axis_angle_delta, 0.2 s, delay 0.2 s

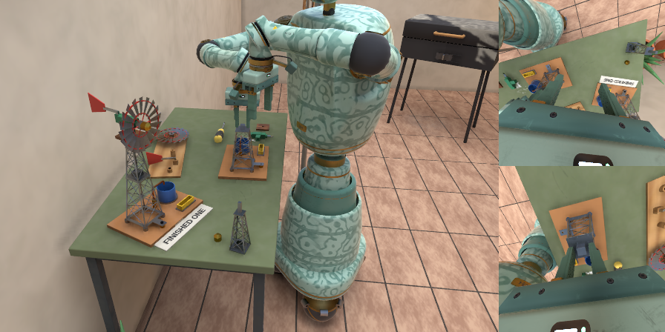R 382 -30 182, 0 -1 -100, 84 -55 1, 26. L 422 156 306, 0 0 -100, 89 45 0, 67. Base. Camera 939 1034 729, -41 -75 -51, -88 48 0

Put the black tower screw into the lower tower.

right position: 4.0 -0.9 2.6; rotation: -0.47 0.03 0.88 6.6; gripper: 2.3
left position: 0.0 0.0 0.0
base: 0.0 0.0 0.0
